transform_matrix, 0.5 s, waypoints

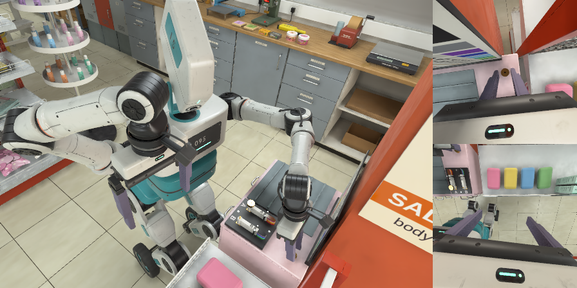R 336 -284 307, 0 0 -100, 0 -100 0, 128. L 564 8 29, 24 4 -97, 16 -99 0, 34. Base. Camera 645 -452 785, -51 54 -67, 69 72 6
right matrix: 1.000 -0.001 0.001 0.336 -0.001 -1.000 0.000 -0.284 0.001 0.000 -1.000 0.307; gripper: 0.128
left matrix: 0.959 0.158 0.236 0.564 0.154 -0.987 0.037 0.008 0.239 0.001 -0.971 0.029; gripper: 0.034
base: 0.000 0.000 0.000

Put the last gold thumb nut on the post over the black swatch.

right matrix: 1.000 -0.001 0.001 0.336 -0.001 -1.000 0.000 -0.285 0.001 0.000 -1.000 0.307
left matrix: 0.958 0.159 0.237 0.565 0.154 -0.987 0.037 0.008 0.240 0.001 -0.971 0.012
